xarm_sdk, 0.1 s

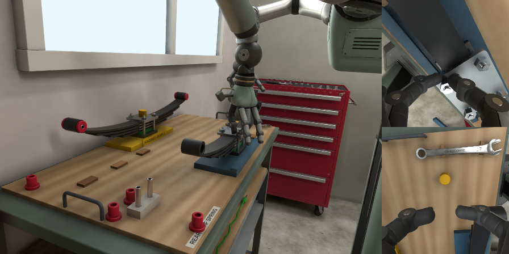R 457 -297 188, -1 -1 -100, -100 0 1, 23, tips 0 -21 128, 23 98 133, 0 20 131, -23 102 129. L 353 136 112, 7 -6 -100, 78 -62 9, 7, tips 0 12 143, 23 -87 141, 0 -12 145, -23 -87 141. Base. Camera 149 967 343, 39 -89 -26, -91 -41 5
right.set_servo_cartesian([457.4, -297.4, 188.2, 179.6, -0.6, -90.0])
right.set_gripper_position(158)
right.move_thumb(0.0, -21.5, 128.5)
right.move_index(23.0, 98.3, 133.0)
right.move_middle(0.0, 19.7, 131.0)
right.move_ring(-23.0, 102.3, 129.5)
left.set_servo_cartesian([353.3, 136.5, 112.2, 174.8, 0.0, 51.5])
left.set_gripper_position(45)
left.move_thumb(0.0, 12.2, 143.3)
left.move_index(23.0, -87.2, 140.7)
left.move_middle(0.0, -12.2, 145.3)
left.move_ring(-23.0, -86.5, 140.6)
base.move(0.0, 0.0, 0.0)

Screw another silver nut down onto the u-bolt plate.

right.set_servo_cartesian([456.2, -299.9, 188.1, 179.7, -0.5, -90.0])
right.move_thumb(0.0, -22.0, 128.6)
right.move_index(23.0, 101.9, 129.3)
right.move_middle(0.0, 19.6, 131.0)
left.set_servo_cartesian([348.3, 128.4, 112.7, 175.2, -2.1, 24.0])
left.set_gripper_position(0)
left.move_thumb(0.0, 10.7, 142.8)
left.move_index(23.0, -86.8, 141.0)
left.move_middle(0.0, -9.6, 143.7)
left.move_ring(-23.0, -86.8, 140.1)
base.move(-0.1, -1.1, -0.1)
